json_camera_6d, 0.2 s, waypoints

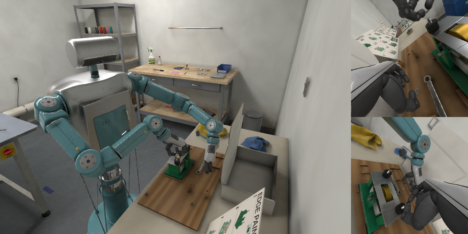R 10 189 927, 1 89 45, 100 -3 4, 4, tips 18 33 107, 19 58 108, 6 45 65. L 162 267 980, 1 89 45, 22 -44 87, 15, tips 17 -26 106, 17 -68 108, 7 -44 74. Base. Camera 721, -2 -89 -45
{"right": {"position": [0.010, 0.189, 0.927], "rotation": [-0.047, -0.446, 0.894, 0.999, -0.034, 0.036], "gripper": 0.004, "thumb": [0.018, 0.033, 0.107], "index": [0.019, 0.058, 0.108], "middle": [0.006, 0.045, 0.065]}, "left": {"position": [0.162, 0.267, 0.980], "rotation": [-0.977, -0.086, 0.198, 0.215, -0.440, 0.872], "gripper": 0.015, "thumb": [0.017, -0.026, 0.106], "index": [0.017, -0.068, 0.108], "middle": [0.007, -0.044, 0.074]}, "base": [0.000, 0.000, 0.000]}

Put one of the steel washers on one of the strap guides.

{"right": {"position": [0.010, 0.194, 0.929], "rotation": [-0.048, -0.447, 0.893, 0.999, -0.035, 0.036], "gripper": 0.000, "thumb": [0.018, 0.036, 0.105], "index": [0.019, 0.054, 0.106], "middle": [0.006, 0.045, 0.065]}, "left": {"position": [0.162, 0.267, 0.980], "rotation": [-0.976, -0.086, 0.198, 0.215, -0.440, 0.872], "gripper": 0.015, "thumb": [0.017, -0.026, 0.106], "index": [0.017, -0.068, 0.107], "middle": [0.007, -0.044, 0.074]}, "base": [0.000, 0.000, 0.000]}
